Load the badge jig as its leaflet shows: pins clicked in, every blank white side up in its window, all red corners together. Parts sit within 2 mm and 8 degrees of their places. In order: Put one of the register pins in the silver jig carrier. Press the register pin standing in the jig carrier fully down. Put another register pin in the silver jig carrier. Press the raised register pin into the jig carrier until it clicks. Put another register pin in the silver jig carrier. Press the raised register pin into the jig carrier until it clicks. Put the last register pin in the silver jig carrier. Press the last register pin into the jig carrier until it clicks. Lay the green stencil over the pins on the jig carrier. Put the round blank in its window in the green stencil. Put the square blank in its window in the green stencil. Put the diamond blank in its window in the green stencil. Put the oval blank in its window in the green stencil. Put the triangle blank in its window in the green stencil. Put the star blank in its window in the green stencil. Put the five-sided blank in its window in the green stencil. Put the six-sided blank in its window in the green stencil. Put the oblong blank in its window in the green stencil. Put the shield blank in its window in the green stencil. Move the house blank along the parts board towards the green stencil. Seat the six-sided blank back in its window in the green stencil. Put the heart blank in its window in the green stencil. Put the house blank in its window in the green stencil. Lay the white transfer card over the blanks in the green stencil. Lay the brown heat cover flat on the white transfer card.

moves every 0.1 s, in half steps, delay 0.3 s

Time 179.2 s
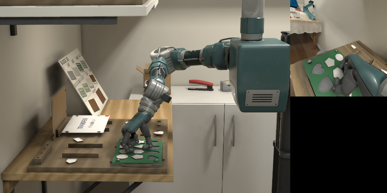C514 R493641628512596476412499453019t517523607i517569608m507545563r490543556l478541551e519580732

Rt499496500i499504500
Rt499496500
Ri499503500
R501500499t500498501
R501498499t501498501
R501494499t500499500i500499500m500499511r500498510l501498509
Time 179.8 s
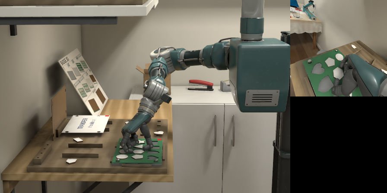C514 R493642628512596476412499453024t516520606i517573608m507545563r490543556l478541551e519581732

R501488499t500503499i501496499m500498510r500498509l501498508
R496482504501506501500t500506499i501494498m500499505r500499504l501499504
R482476513504516502500t500506499i501495498m500500497r500500497l500500498e500482503
R465478526507532502500t500500501i499503501m500500502r500500502l500500502e499484501
R443482541508548503500r500499503l500500502e497486500
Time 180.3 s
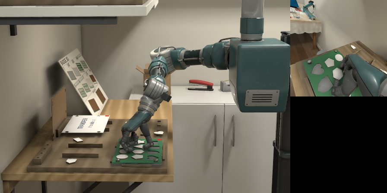C514 R492640628512596476412499453023t516519606i517572607m507543572r490541564l479539558e519580732

R426488553510562502500r500500504l500500502
R415490561513570502500l500500501
R409494563516574499500r500500501
R407494565514576498500e472492460
R407494565514576495500e468486453
